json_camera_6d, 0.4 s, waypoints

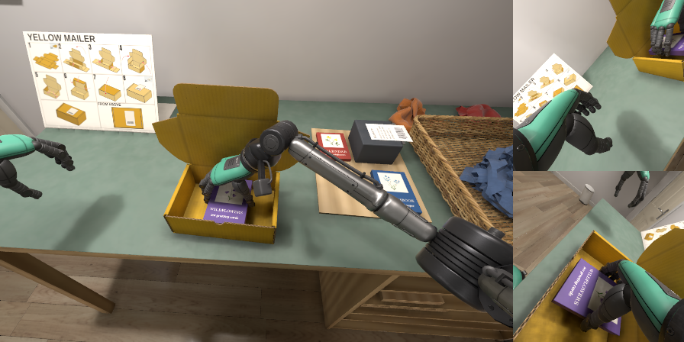R -67 71 559, -2 68 73, -99 -11 8, 92, tips 15 -8 124, 21 99 125, 4 99 125, -12 99 122, -28 95 107. L -424 15 475, 6 57 82, -44 75 -49, 60, tips 15 -9 124, 21 -84 125, 4 -84 125, -13 -85 121, -27 -87 109. Base. Head 0 41. Camera 1319, 0 -68 -73
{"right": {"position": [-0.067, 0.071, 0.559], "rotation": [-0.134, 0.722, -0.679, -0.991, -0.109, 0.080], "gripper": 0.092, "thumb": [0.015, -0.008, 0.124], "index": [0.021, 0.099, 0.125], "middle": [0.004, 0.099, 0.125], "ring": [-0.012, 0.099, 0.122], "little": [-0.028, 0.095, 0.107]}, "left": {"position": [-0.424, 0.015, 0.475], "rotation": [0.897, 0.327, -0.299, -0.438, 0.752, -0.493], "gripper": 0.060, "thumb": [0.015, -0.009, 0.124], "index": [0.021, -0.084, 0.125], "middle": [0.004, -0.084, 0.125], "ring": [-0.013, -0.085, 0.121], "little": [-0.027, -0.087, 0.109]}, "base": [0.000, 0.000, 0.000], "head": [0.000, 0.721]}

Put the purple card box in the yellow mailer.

{"right": {"position": [-0.067, 0.085, 0.575], "rotation": [-0.134, 0.724, -0.676, -0.991, -0.109, 0.080], "gripper": 0.077, "thumb": [0.014, 0.009, 0.127], "index": [0.021, 0.088, 0.126], "middle": [0.004, 0.093, 0.125], "ring": [-0.012, 0.097, 0.122], "little": [-0.028, 0.095, 0.108]}, "left": {"position": [-0.424, 0.015, 0.476], "rotation": [0.897, 0.326, -0.299, -0.438, 0.752, -0.493], "gripper": 0.060, "thumb": [0.015, -0.009, 0.124], "index": [0.021, -0.084, 0.125], "middle": [0.004, -0.085, 0.125], "ring": [-0.013, -0.085, 0.121], "little": [-0.028, -0.087, 0.109]}, "base": [0.000, 0.000, 0.000], "head": [0.000, 0.721]}
